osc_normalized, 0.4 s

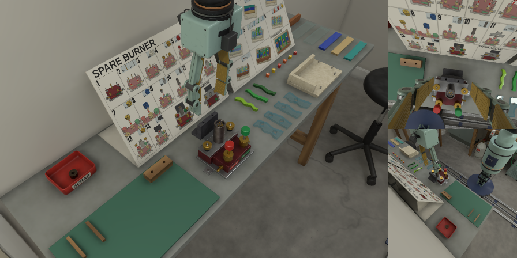R 818 -218 187, 0 0 -100, 1 -100 0, 94. Camera 408 293 753, 46 -51 -73, -74 -67 0

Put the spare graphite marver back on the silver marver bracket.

done
